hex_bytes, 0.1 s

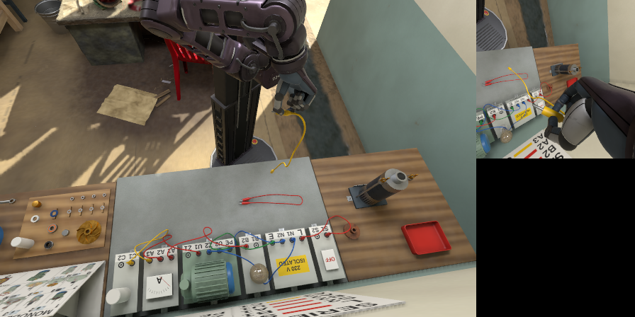R 118 417 321, -18 81 -56, 81 45 39, 1, tips 14 27 91, 16 45 92, 5 37 53, -8 36 47, -18 35 43. Base. Camera 1026, 3 89 46, 100 -3 0

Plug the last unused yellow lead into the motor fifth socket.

7FC7FA800800800800FFF800800800800800800800800800800800800800800800800800800
